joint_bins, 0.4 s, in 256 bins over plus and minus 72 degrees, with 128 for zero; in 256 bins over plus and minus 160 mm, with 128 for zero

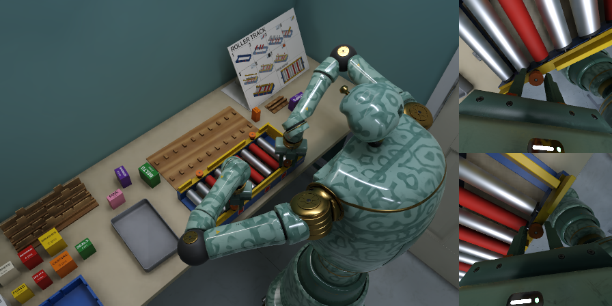R joints 107 14 -117 119 -114 75 -50, 339 -30 925, 0 1 -100, -74 -68 -1, 37. L joints 77 63 -86 134 106 -105 61, 340 246 925, 0 1 -100, -69 -73 -1, 37. Torso joints 338. Base. Camera -160 758 2134, 44 -43 -79, -68 -73 1

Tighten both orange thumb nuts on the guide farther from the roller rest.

128 128 128 128 128 128 125 86 128 128 128 128 128 128 131 86 128 128 128 128
